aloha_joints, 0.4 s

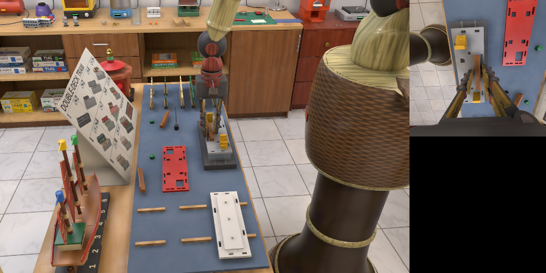R joints -9 24 46 93 1 17 83, 504 76 79, 0 0 -100, 96 27 0, 24. Torso joints 418. Base. Camera 362 1057 711, 13 -82 -56, -99 -17 1
[-0.155, 0.410, 0.807, 1.626, 0.013, 0.294, 1.445, 0.18, 0.418, 0.000, 0.000, 0.000]

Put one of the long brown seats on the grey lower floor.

[-0.155, 0.370, 0.795, 1.652, 0.011, 0.319, 1.446, 0.18, 0.418, 0.000, 0.000, 0.000]
